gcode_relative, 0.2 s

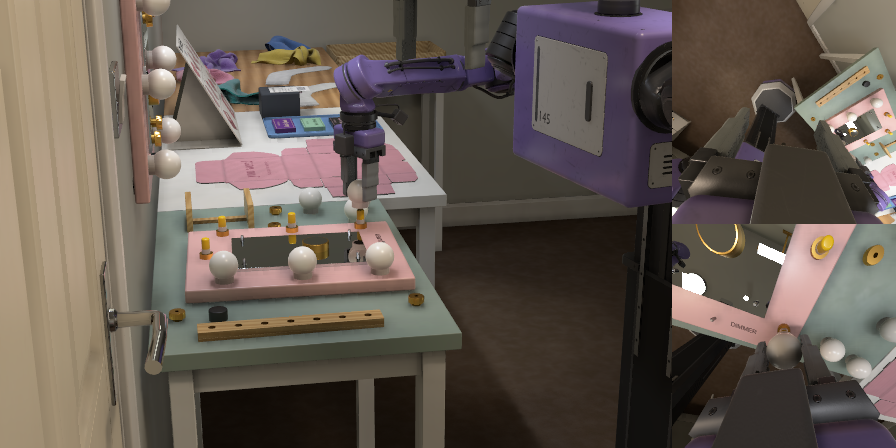R 292 -445 97, 0 0 -100, 33 -94 0, 46. L 420 180 453, 0 0 -100, 46 -89 0, 94. Base. Camera 968 1364 662, -31 -90 -31, -94 33 -2

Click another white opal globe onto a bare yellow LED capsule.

T1 G91 G1 X0.0 Y0.0 Z-12.2 A0.0 B0.0 C0.0 S36.5
